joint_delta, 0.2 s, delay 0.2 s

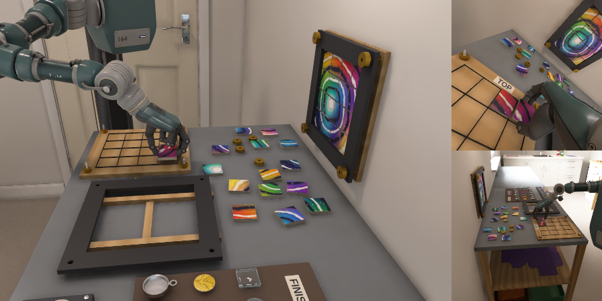R joints 69 56 -80 98 89 -48 -19, 554 -147 38, 1 1 -100, 56 83 1, 43, tips 15 19 124, 24 77 125, 7 77 125, -10 43 56, -22 41 51. Torso joints 665. Base. Camera 1249 -569 452, -66 60 -46, 66 75 2

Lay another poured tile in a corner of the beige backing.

R488496498494494512495486t500501500i500500500m500500500r500500500l501500500 B500500500
